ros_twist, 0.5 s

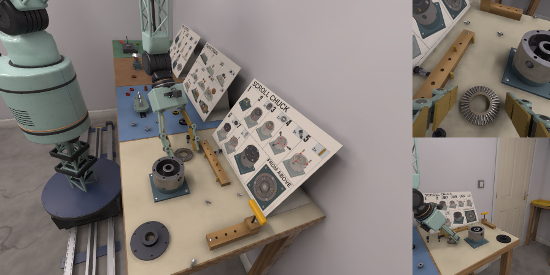R -96 -726 894, -40 -48 -78, -76 65 -1, 91. Base. Camera -640 -920 1419, 77 15 -62, 27 -96 9

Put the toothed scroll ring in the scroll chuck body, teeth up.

twist: {linear: {x: -0.001, y: 0.001, z: 0.000}, angular: {x: 0.00, y: -0.01, z: 0.00}}
gripper: {position: 0.063}
cmd_vel: {linear: {x: 0.000, y: 0.000}, angular: {z: 0.000}}
